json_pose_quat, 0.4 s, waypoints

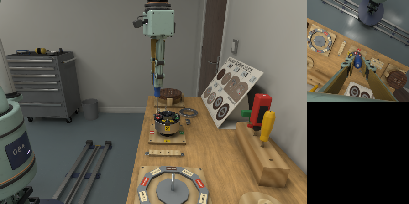R 713 68 235, 0 0 -100, -30 95 0, 25. Camera 731 -645 432, -4 93 -38, 100 5 0
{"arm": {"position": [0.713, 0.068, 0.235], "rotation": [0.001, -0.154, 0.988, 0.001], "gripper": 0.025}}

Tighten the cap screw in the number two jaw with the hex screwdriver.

{"arm": {"position": [0.713, 0.068, 0.247], "rotation": [0.000, -0.332, 0.943, 0.001], "gripper": 0.000}}
